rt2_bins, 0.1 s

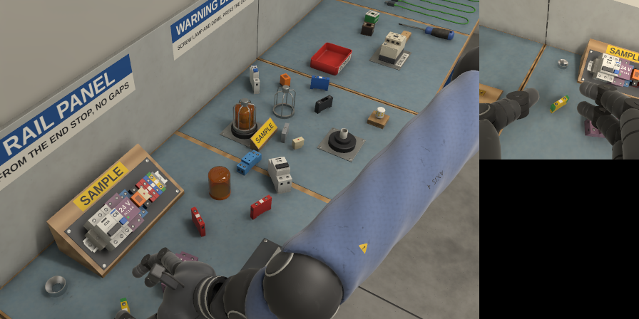R 775 71 188, 78 16 -61, 29 -95 12, 54, tips 0 -39 176, 15 37 178, -15 37 178. Base. Camera 395 280 903, 44 -56 -70, -78 -62 0

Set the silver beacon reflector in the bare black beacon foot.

0 129 128 128 126 127 127 165 128 128 128 128 128 128 128 128 128 128 128 128
